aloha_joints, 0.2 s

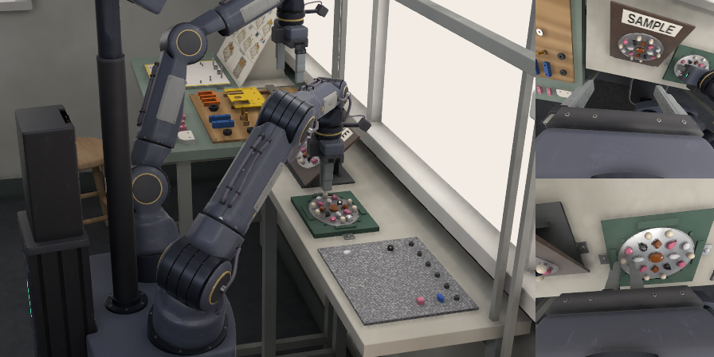R joints -38 54 7 59 -21 82 57, 490 121 48, 0 0 -100, -14 -99 0, 14. L joints -2 24 -3 42 -21 112 -9, 491 352 258, 0 0 -100, 0 -100 0, 110. Torso joints 378. Base. Camera -297 -1476 857, 34 85 -41, 93 -37 1
[-0.027, 0.413, -0.049, 0.731, -0.358, 1.960, -0.162, 1.00, -0.663, 0.944, 0.130, 1.025, -0.367, 1.433, 0.990, 0.13, 0.378, 0.000, 0.000, 0.000]

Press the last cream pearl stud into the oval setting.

[-0.027, 0.413, -0.049, 0.732, -0.358, 1.960, -0.162, 1.00, -0.662, 0.903, 0.130, 0.999, -0.361, 1.496, 0.969, 0.50, 0.378, 0.000, 0.000, 0.000]
